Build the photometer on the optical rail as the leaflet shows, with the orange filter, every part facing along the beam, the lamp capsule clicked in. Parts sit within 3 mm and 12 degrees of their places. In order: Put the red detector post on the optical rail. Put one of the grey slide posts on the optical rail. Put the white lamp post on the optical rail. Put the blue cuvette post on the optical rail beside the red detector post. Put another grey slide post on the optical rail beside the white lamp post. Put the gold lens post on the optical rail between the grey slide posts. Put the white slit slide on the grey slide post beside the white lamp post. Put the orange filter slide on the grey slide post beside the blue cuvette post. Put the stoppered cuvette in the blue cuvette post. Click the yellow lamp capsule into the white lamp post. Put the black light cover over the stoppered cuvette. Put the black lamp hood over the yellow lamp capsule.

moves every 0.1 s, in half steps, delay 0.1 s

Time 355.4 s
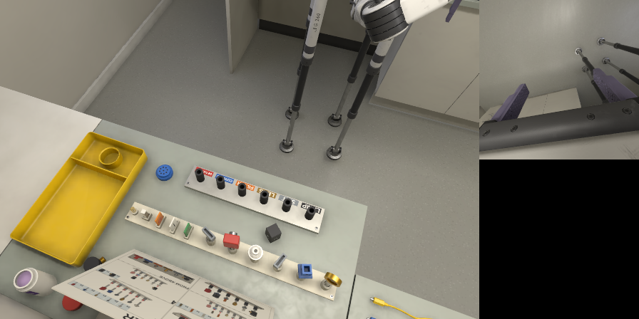C560 R669653453502600496409503542110e590626423

hold
B501499499
B505495498
B511489496
B517482493
B523476491
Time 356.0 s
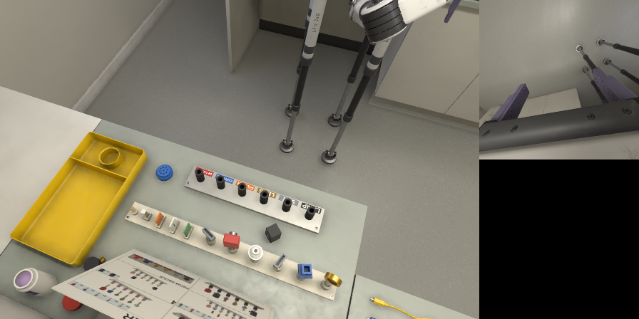C560 R667653452501600496410503543110e587626422

B528471489
B532467487
B535463485
B538460484
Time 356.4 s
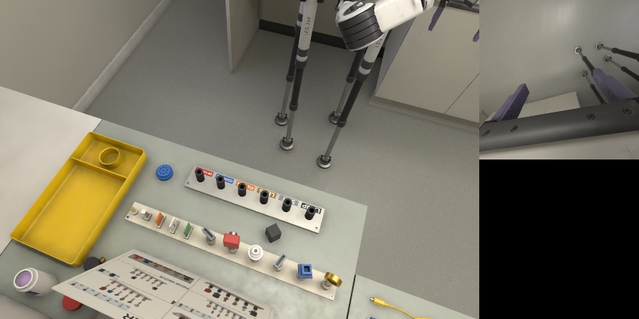C560 R651653442501600496411503545110e570626415

B541457484
B543455483
B544454482
B544453481
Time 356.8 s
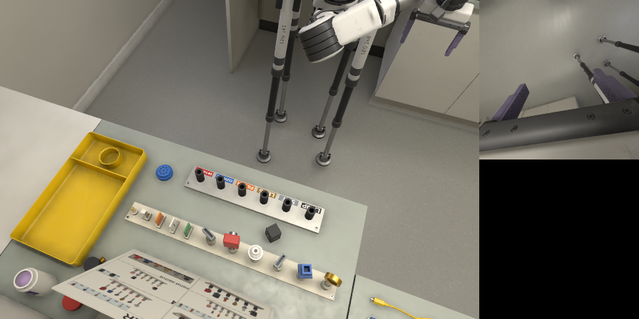C560 R626654428501600496413503549110e544626405

B543454482
B542455483
B540458484
B537461484
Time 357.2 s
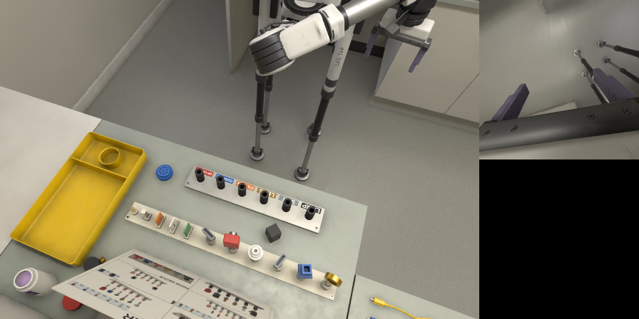C560 R597653414501600496416503554110e515626395

B534465486
B530469488
B526473490
B520478491
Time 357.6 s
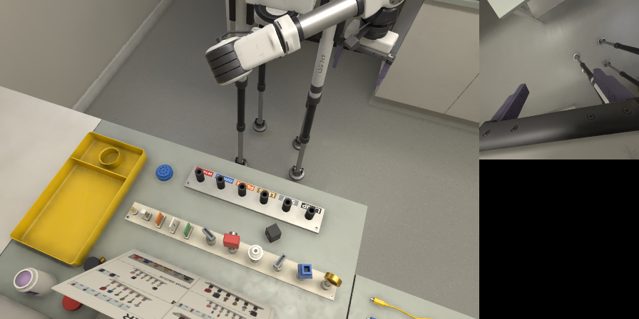C560 R574653404501600496418503557110e491626388

B515484494
B509491496
hold
hold
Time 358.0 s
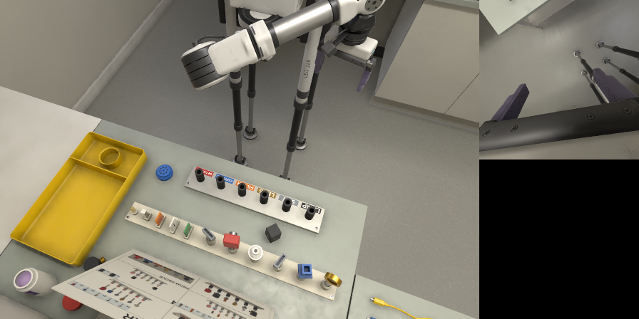C560 R563653399501600496419503559110e480626385

hold
hold
hold
E503501
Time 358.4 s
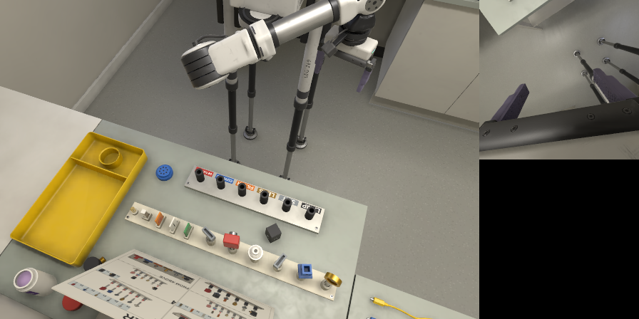C560 R563653399501600495419503559110e480626385

E521509
E551522
E579535
E591540
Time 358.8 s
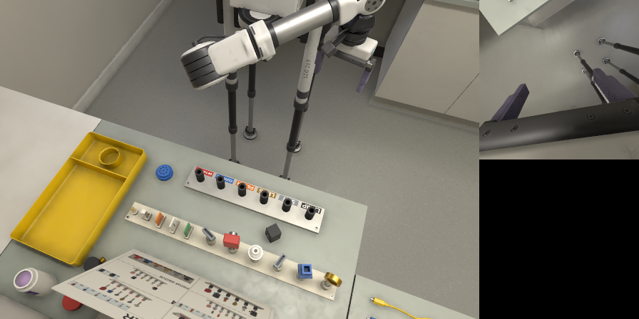C560 R563653399501600495419503559110e480626385

E578534
E550522
hold
hold
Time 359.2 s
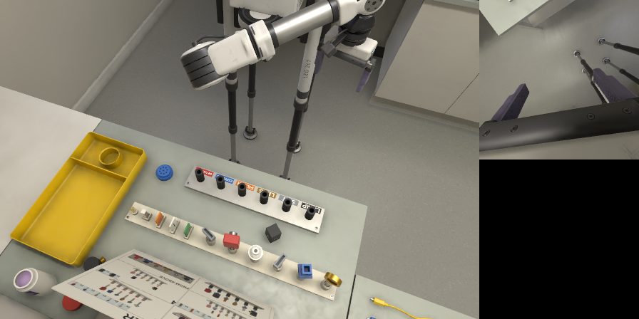C560 R563653399501600495419503559110e480626385

hold
hold
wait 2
R477504486495498504460
R451508468488496510500
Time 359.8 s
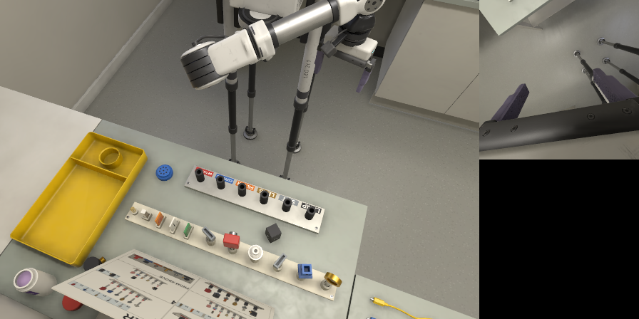C560 R563653399501600495419503559110e480626385

R425510449481492514500e444504530
R412512438476490517500e430500545
R402514432474490520500e419494560
R399514431472490518500e418496569
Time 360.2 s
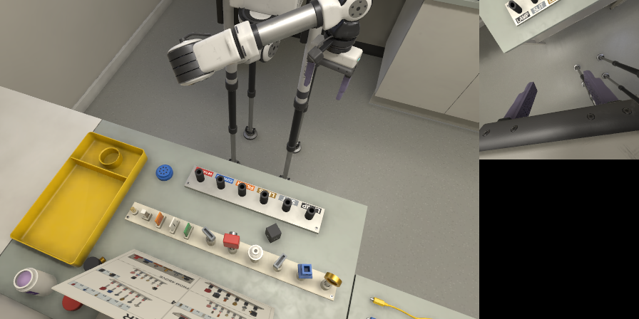C560 R550655390493598484416503555073e470627391

R399512431472490518500e417490582
R399512431472490518500e423502580
R401512430470490519500e429502587
R401512430470488517500e431520580
